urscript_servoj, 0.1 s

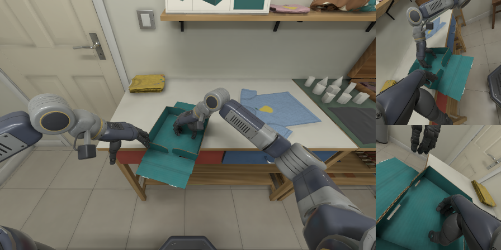R joints 20 65 -65 77 71 -73 -22, 536 9 818, -1 -3 -100, 37 93 -3, 52, tips 15 13 124, 21 80 125, 4 80 125, -12 81 122, -27 83 109. L joints 74 93 -81 120 101 -64 -7, 386 189 904, -3 6 -100, -60 80 7, 96, tips 15 12 123, 21 -105 124, 4 -106 125, -13 -106 121, -28 -103 103. Torso joints 454. Base. Head 0 46. Camera 112 1 1317, 70 0 -72, 0 -100 0
servoj([0.3430, 1.1270, -1.1386, 1.3397, 1.2379, -1.2681, -0.3812]) # right
rq_move(117) # right
set_thumb([0.015, 0.013, 0.124]) # right
set_index([0.021, 0.080, 0.125]) # right
set_middle([0.004, 0.080, 0.125]) # right
set_ring([-0.012, 0.081, 0.122]) # right
set_little([-0.027, 0.083, 0.109]) # right
servoj([1.2905, 1.6267, -1.4091, 2.0878, 1.7580, -1.1123, -0.1281]) # left
rq_move(0) # left
set_thumb([0.015, 0.012, 0.123]) # left
set_index([0.021, -0.105, 0.124]) # left
set_middle([0.004, -0.106, 0.125]) # left
set_ring([-0.013, -0.106, 0.121]) # left
set_little([-0.028, -0.103, 0.103]) # left
set_torso([0.454])
set_base([0.000, 0.000, 0.0000])
set_head([-0.0013, 0.7992])

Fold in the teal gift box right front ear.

servoj([0.3340, 1.1289, -1.1523, 1.3225, 1.2312, -1.2826, -0.3802]) # right
rq_move(119) # right
set_index([0.021, 0.079, 0.126]) # right
set_middle([0.004, 0.081, 0.126]) # right
servoj([1.4143, 1.5980, -1.4244, 2.2401, 1.6703, -1.0390, 0.0066]) # left
set_index([0.021, -0.106, 0.124]) # left
set_ring([-0.013, -0.107, 0.122]) # left
set_little([-0.028, -0.104, 0.103]) # left
set_torso([0.452])
set_head([-0.0008, 0.7970])
